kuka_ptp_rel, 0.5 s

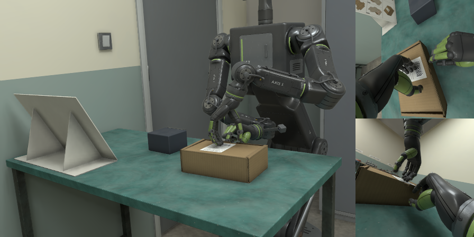R joints 32 -8 -92 72 -59 -95 112, 451 124 49, 83 3 -55, 54 -25 80, 8, tips 15 30 125, 15 63 125, 6 44 74, -10 40 66, -21 39 60. L joints 49 32 -43 92 60 -87 -25, 508 169 98, -5 26 -96, -44 86 26, 50, tips 15 -14 124, 21 -78 125, 4 -80 125, -12 -80 122, -28 -82 109. Torso joints 422. Base. Camera 1404 885 399, -67 -72 -19, -72 69 -6

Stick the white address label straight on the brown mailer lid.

R: SET_index({index_x 0.4, index_y 1.0, index_z -0.2})
L: PTP_REL {A1 -1.82, A2 1.42, A3 -0.53, A4 5.35, A5 -1.99, A6 0.26, A7 2.18}
L: GRIP(50.7)
L: SET_index({index_x 0.9, index_y -0.2, index_z 0.5})
